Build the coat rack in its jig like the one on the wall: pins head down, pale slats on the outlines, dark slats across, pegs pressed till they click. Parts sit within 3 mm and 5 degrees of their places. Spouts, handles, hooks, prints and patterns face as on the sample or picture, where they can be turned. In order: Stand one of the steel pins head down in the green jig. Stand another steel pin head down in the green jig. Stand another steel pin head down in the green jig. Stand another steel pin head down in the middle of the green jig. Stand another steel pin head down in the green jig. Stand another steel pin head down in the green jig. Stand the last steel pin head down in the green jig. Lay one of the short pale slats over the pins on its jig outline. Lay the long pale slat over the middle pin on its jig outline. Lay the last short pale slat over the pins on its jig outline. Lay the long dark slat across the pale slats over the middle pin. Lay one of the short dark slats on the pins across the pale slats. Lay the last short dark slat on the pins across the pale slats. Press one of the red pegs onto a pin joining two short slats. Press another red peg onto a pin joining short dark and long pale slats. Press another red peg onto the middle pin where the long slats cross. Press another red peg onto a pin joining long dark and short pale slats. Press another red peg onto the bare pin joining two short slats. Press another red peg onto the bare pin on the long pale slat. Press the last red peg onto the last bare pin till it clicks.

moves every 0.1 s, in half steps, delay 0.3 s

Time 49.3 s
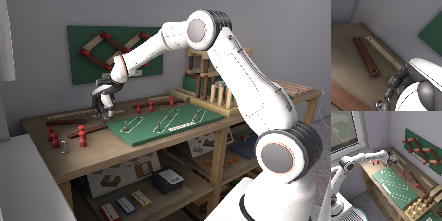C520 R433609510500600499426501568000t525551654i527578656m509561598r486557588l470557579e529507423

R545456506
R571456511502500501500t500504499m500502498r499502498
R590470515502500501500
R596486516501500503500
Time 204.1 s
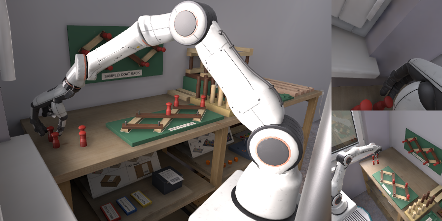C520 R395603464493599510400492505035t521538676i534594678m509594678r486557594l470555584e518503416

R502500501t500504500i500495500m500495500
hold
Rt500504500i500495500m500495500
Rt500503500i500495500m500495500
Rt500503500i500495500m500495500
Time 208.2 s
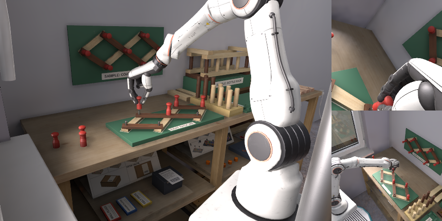C520 R473586516497599515408491538003t522553676i534576677m508577678r485561579l469560572e555486415

R502504501t499518494
R501508503502500501500
R501512503
R503514499
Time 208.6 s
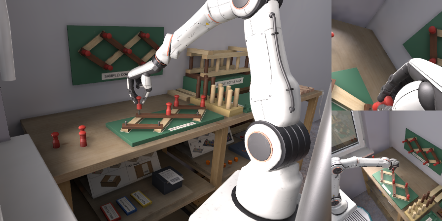C520 R473586516498599515408492538003t522553676i534576677m508577678r485561579l469560572e554486415

R501516498
R501516498
hold
R503506499
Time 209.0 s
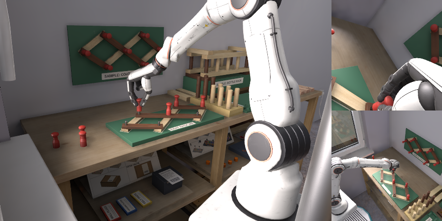C520 R473590517497599516408491538003t522553676i534576677m508577678r485561579l469560572e554486416

hold
hold
R501518498
R501530498
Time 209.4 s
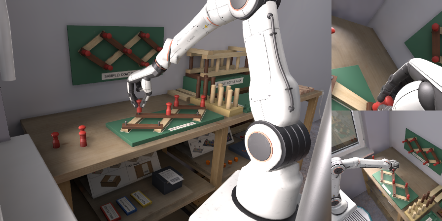C520 R473591517497599516408491538002t522553676i534576677m508577678r485561579l469560572e554487416

R501536498
R503536499t502519493
R503536499
R501530498
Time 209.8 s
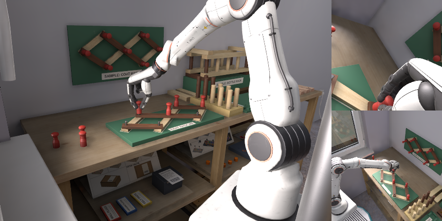C520 R473592517497599517408490538002t521553675i534576677m508577678r485561579l469560572e553487417

R501510498
R500496500
R500498500
R502502501
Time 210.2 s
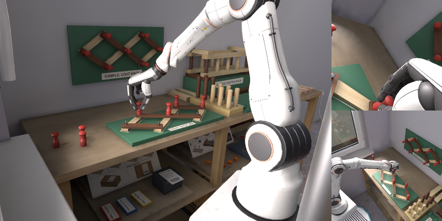C520 R473594516497599517408490538002t522553675i534576677m508577678r485561579l469560572e553487417

hold
hold
Rt501514496i498493498m500492497
R501500498t500505499i499498499m500497499
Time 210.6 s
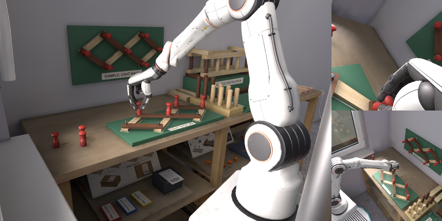C520 R473593517497599516408491538002t522553675i534576677m508577678r485561579l469560572e553487417

Rt500499500i500501500m500501500
R500500500i500501500m500502500
Rt500498500i500502500m500502500
Rt500498500i500503500m500502500
Rt500494500i500508500m500507500r500499502l500499502
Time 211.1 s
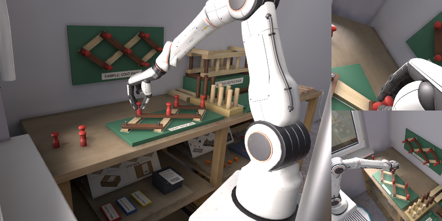C520 R473593516497599516408491538005t522551676i534577677m508578678r485561579l469560572e553487417

R503496499t500487500i501515500m500515499r501496504l500500504
R503480499t500487501i500514501m501513500r500498508l500498505
R499462497t500494501i500508501m501507500r500499506l502497508
R489444487t500500501r500500504
